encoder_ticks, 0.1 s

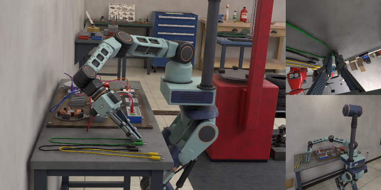R joints -27 79 58 50 -11 74 82, 293 592 23, -65 33 -68, -45 -89 0, 11. Torso joints 307. Base. Camera 440 2002 548, -12 -96 -25, -99 11 5
1736,2943,2705,2623,1927,2891,2983,11,307,0,0,2048

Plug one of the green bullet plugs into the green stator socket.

1733,2903,2700,2639,1923,2892,3000,0,306,0,0,2048
